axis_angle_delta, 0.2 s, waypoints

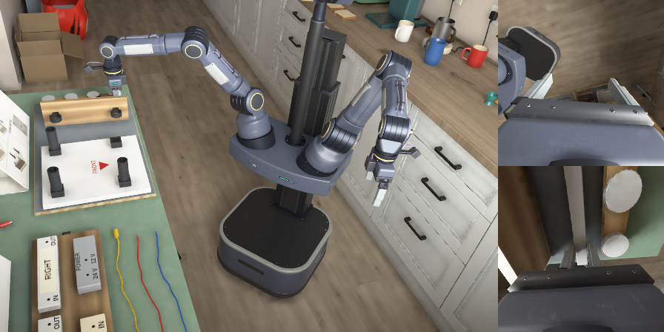R 366 -621 888, -1 0 -100, -64 -77 0, 21. L 355 416 972, 0 0 -100, 87 50 0, 110. Base. Camera 1496 555 1879, -70 -35 -63, -51 86 9

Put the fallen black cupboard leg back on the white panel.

right position: 0.0 0.2 -0.7; rotation: -0.54 -0.77 0.35 0.1; gripper: 0.0
left position: 0.0 0.0 0.0
